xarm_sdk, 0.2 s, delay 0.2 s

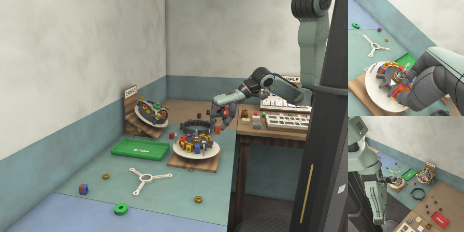R 158 374 152, 11 20 -97, 47 85 23, 8, tips 20 36 148, 22 73 150, 8 54 76, -13 52 67. Base. Camera -581 990 512, 83 -46 -32, -48 -87 0
arm.set_servo_cartesian([157.7, 373.9, 152.0, 166.5, 0.0, 151.0])
arm.set_gripper_position(61)
arm.move_thumb(20.2, 35.9, 148.5)
arm.move_index(21.6, 72.7, 149.8)
arm.move_middle(8.4, 53.9, 75.8)
arm.move_ring(-13.5, 52.1, 67.2)
base.move(0.0, 0.0, 0.0)

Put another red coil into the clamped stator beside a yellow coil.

arm.set_servo_cartesian([153.6, 375.6, 110.0, 166.6, -0.3, 150.7])
arm.set_gripper_position(0)
arm.move_thumb(21.2, 43.8, 146.4)
arm.move_index(22.5, 65.7, 147.8)
arm.move_middle(8.4, 53.1, 76.4)
arm.move_ring(-13.5, 52.2, 67.2)
